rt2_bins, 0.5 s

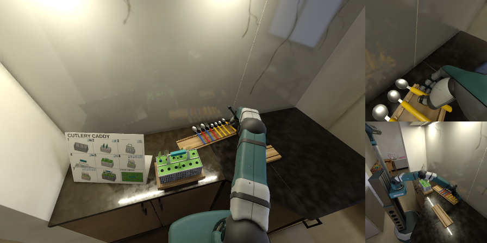R 760 -274 47, 24 42 -88, 38 -87 -31, 8, tips 15 35 124, 24 58 126, 7 58 125. Base. Camera 22 165 820, 72 -7 -69, -10 -100 0

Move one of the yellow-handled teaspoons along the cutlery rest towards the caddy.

0 128 128 139 128 128 128 255 128 128 128 128 128 128 128 128 128 128 128 128
